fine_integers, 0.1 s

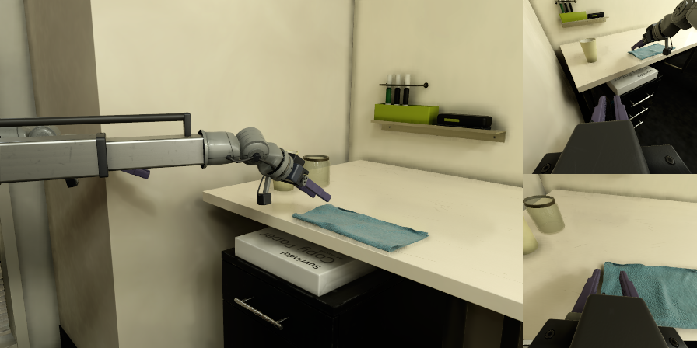R 912 -448 789, 82 -4 -57, -4 -100 0, 36. L 628 -124 828, 81 -41 -41, -45 -89 0, 14. Camera 149 -1140 1068, 63 74 -22, 76 -65 0
91223,-44824,78907,27635,-598,14482,3614,62811,-12442,82818,23731,-5647,15405,1392

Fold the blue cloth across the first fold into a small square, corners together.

91605,-44433,77481,28164,-547,13462,3214,62810,-12458,82817,23729,-5649,15400,1392
